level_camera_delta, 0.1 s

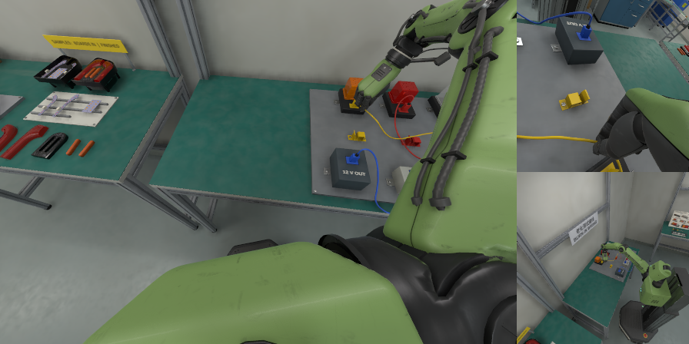R 368 410 489, 18 97 14, -86 22 -45, 0, tips 15 40 125, 16 54 126, 6 43 68, -10 40 60. Base. Camera 472, 0 87 49, 100 0 0

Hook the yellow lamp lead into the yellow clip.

R499500500501500501500t500511496i502489496m500500498r500501498 B500500500
